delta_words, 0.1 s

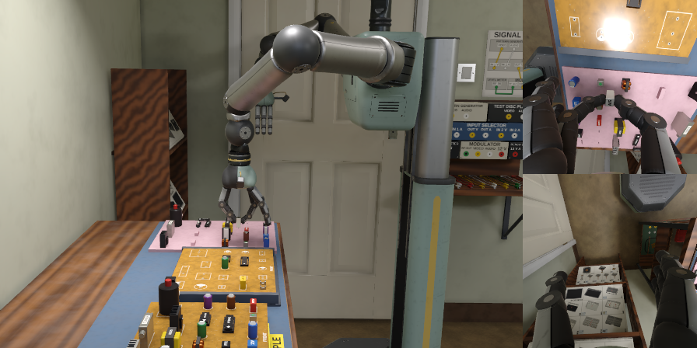R 12 214 1995, 0 100 0, 0 0 -100, 126, tips 0 -75 145, 23 74 147, 0 74 147, -23 74 147. L -56 387 1353, -1 100 0, -100 -1 -1, 7, tips 0 13 144, 23 -79 144, 0 -11 146, -23 -79 144. Base. Camera 1237, 0 19 98, 100 -1 0

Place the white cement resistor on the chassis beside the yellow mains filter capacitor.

R right 0 L left 5 down 1 near 67 tipaway 0 close 7t500491496i500500500m500514494r500500500 B500500500
